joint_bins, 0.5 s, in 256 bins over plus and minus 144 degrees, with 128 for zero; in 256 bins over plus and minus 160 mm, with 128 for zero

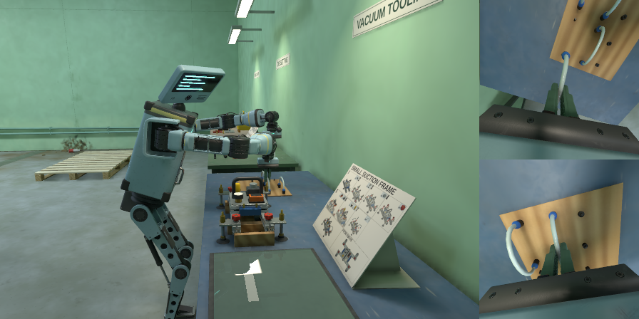R joints 103 13 -89 73 84 -87 -30, 552 -46 72, 0 0 -100, -100 0 0, 7. L joints 113 25 -85 61 -90 96 -46, 623 210 194, 1 -1 -100, -99 -13 -1, 7. Torso joints 461. Base. Camera 266 -1667 529, 8 98 -20, 100 -8 -1

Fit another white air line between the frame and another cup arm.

134 129 131 129 132 122 129 0 128 128 128 128 128 128 128 0 129 128 128 128
